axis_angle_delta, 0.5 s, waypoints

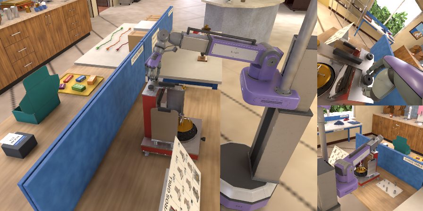R 659 230 417, 1 -1 -100, 33 95 0, 33, tips 15 23 122, 24 71 123, 6 72 123, -8 32 78, -18 32 70. Base. Camera 401 1303 1021, 18 -79 -59, -98 -21 -1

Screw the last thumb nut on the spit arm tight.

position: 0.0 0.0 0.0; rotation: 0.07 0.10 0.99 3.8; gripper: 2.5; thumb: 0.0 0.5 0.0; index: 0.0 -0.4 0.0; middle: 0.0 -0.5 0.0; ring: 0.0 0.0 0.0; little: 0.0 0.0 0.0
base: 0.0 0.0 0.0
